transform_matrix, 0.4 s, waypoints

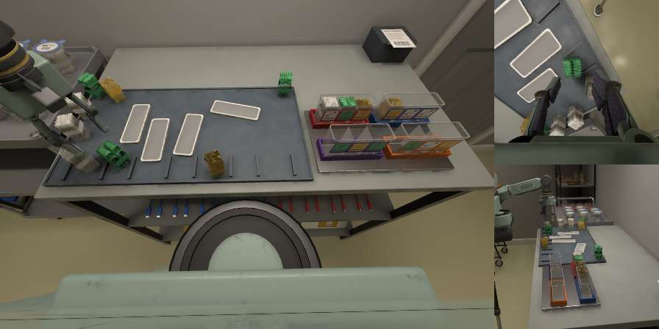R 481 326 119, 0 -1 -100, -82 57 0, 55. Base. Head -1 60. Camera 223 -1 433, 50 -1 -87, -2 -100 0
matrix: -0.570 -0.822 -0.001 0.481 -0.822 0.570 -0.005 0.326 0.005 -0.002 -1.000 0.119; gripper: 0.055
base: 0.000 0.000 0.000
head: -0.019 1.046

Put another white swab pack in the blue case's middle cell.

matrix: -0.551 -0.834 -0.003 0.471 -0.834 0.551 0.003 0.386 -0.001 0.004 -1.000 0.113
